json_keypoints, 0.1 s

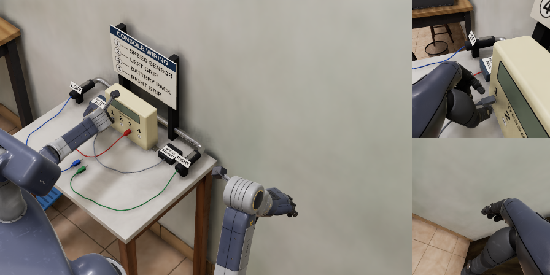R 521 -281 425, 0 0 -100, 100 0 0, 96, tips 15 -12 123, 21 106 124, 4 106 125, -13 107 122, -28 104 102. L 639 541 75, 57 6 -82, 10 -99 0, 12, tips 15 -28 124, 15 -67 125, 6 -43 68, -10 -41 61, -22 -39 56. Base. Camera -235 -809 1662, 49 48 -73, 73 -68 4
{"right": {"points": [521.7, -281.1, 544.6, 463.4, -281.0, 424.7, 579.4, -281.0, 424.4], "thumb": [15.0, -12.0, 123.1], "index": [21.1, 105.6, 124.2], "middle": [4.0, 106.3, 125.3], "ring": [-12.5, 106.7, 121.6], "little": [-28.1, 104.4, 102.2]}, "left": {"points": [570.7, 534.0, 173.3, 640.8, 524.7, 75.1, 637.5, 556.8, 75.0], "thumb": [15.0, -27.7, 123.8], "index": [15.4, -66.6, 125.4], "middle": [6.4, -43.4, 68.3], "ring": [-9.8, -40.6, 61.1], "little": [-21.9, -39.0, 55.5]}, "base": [0.0, 0.0, 0.000]}

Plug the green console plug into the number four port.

{"right": {"points": [521.1, -281.1, 544.7, 462.9, -281.0, 424.8, 578.9, -280.9, 424.6]}, "left": {"points": [528.7, 521.5, 185.3, 602.3, 511.5, 89.5, 599.1, 544.7, 89.4], "thumb": [15.1, -26.7, 123.8], "index": [15.3, -67.1, 125.3], "middle": [6.4, -43.5, 72.3], "ring": [-9.8, -40.6, 64.6], "little": [-20.9, -39.0, 57.5]}}
